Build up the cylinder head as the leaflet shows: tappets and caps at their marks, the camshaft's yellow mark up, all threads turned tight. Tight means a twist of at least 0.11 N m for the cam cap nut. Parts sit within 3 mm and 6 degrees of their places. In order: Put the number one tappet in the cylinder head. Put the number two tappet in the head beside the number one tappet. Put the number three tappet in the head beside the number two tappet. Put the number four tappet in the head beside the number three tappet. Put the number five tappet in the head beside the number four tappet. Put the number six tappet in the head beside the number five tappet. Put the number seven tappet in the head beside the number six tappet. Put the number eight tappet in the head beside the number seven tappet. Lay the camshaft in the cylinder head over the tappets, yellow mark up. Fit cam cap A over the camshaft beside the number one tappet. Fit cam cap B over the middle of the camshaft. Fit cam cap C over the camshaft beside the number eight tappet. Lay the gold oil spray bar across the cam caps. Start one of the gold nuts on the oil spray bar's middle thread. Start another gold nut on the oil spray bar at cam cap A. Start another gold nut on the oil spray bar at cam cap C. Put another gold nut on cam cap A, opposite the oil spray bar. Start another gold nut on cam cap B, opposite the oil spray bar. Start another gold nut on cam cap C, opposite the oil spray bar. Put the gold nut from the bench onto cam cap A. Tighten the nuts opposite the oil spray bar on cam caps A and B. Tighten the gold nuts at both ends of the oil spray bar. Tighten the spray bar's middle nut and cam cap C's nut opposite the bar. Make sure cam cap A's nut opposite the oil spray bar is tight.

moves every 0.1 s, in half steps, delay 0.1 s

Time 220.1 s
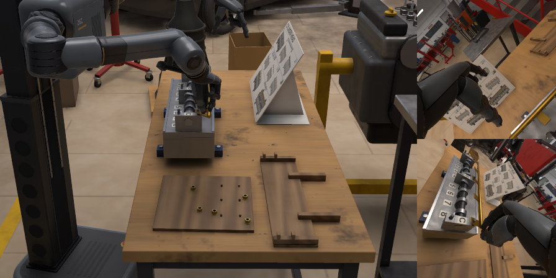C527 R500663635506600500537497593004t517537623i524557624m506558624r486543556e411609577 L522638728501600499403501524070t517513622i529395624m506457574r487460566e447595811

R488468619504448497500e570508533
R488476621504450497500e574508540
R490484620502454498500t502512496i499493497m500492496e578512549 Le498494500
R489494617502458498500t502511496i500494497m500493496e574512554
R490502608504462497500t502510497
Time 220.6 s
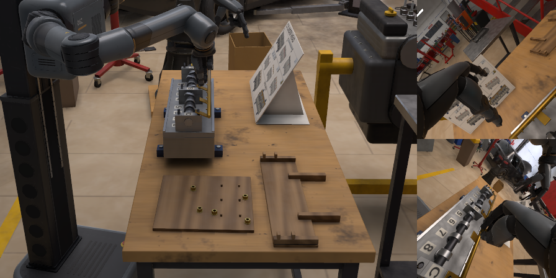C527 R497656668508600505491496600004t517537623i524557624m506558624r486543556e431612589 L522638728501600499403501524070t517513622i529395624m506457574r487460566e447594811

R490514592504470499500
R493524573502478500500t502513496i499493498
R495532546502484498500t502515494m500492496
R497532525502490498500t502516494i499492497
R498520511t502515495
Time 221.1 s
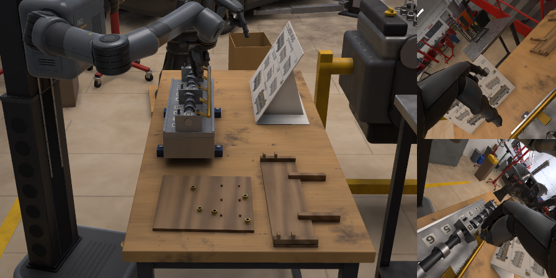C527 R495662688508599508468495595004t517537623i524558624m506558624r486543556e441618600 L522638728501600499403501524070t517513622i529395624m506457574r487460566e447594811

R498506502500498500500t501513496
hold
hold
R502508500
R504516497500502502500i499493498
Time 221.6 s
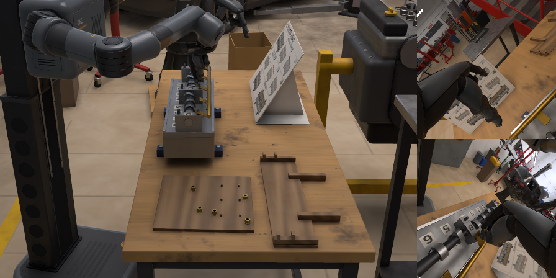C527 R495664689508599508466495594004t517537623i524557624m506558624r486543556e442619600 L522638728501600499403501524070t517513622i529395624m506457574r487460566e447594811

R502518498t502513496 L500500500
R500514500t502512496
R500512500i499493498m500493497e500498500
R500510500t502511497i500494498
R500506500t501510497
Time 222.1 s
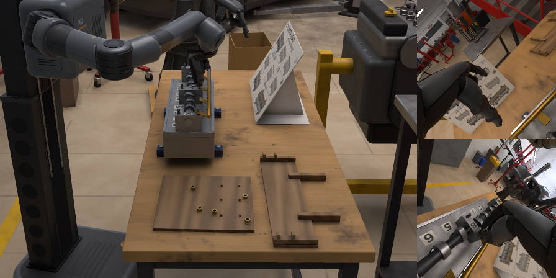C527 R496668689507599509467494594004t517537623i524557624m506558624r486543556e442619600 L522638728501600499403501524070t517513622i529395624m506457574r487460566e447594811

Rt501509497i500495498m500494497
Rt501508497m500495497
Ri500496499m500495498
hold
Rt501511497i500494498m500494497
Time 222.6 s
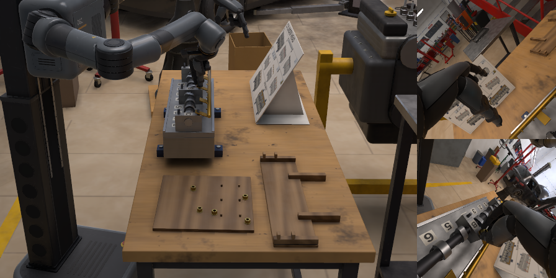C527 R496668689507599509467494594004t517536623i524557624m506557624r486543556e442620600 L522638728501600499403501524070t517513622i529395624m506457574r487460566e447594811

hold
R500504500m500493497
R500508500
R500508500500506500500
R500508500500514500500t501510497i500495499m500495498
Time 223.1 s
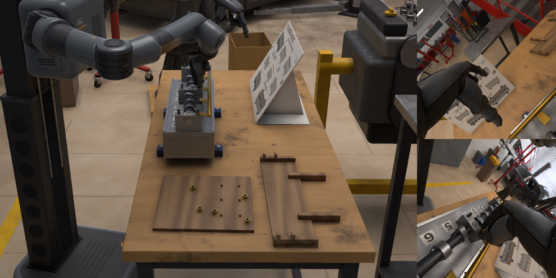C527 R495669689507599509468494594004t517536623i524557624m506557624r486543556e441620600 L522638728501600499403501524070t517513622i529395624m506457574r487460566e447594811

R500508500500530500500t501509497i500496499
R498508500498548500500m500496498
R500508500498564500500t502508498i500497499
R500508500500570500500t502507498
R500506500500568500500t502508498
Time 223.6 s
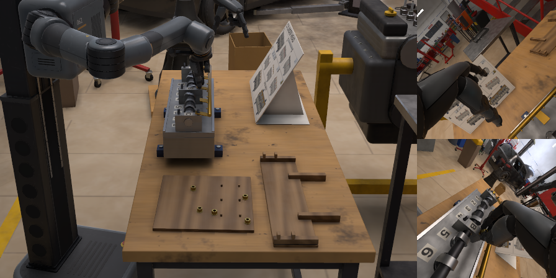C527 R495669689510599504508495600004t517536623i524557624m506557624r486543556e435616593 L522638728501600499403501524070t517513622i529395624m506457574r487460566e447594811

R500506502500562500500
R500506502500556500500
R500506502500554500500
R500506502500560500500
R500506502500566500500e511528512
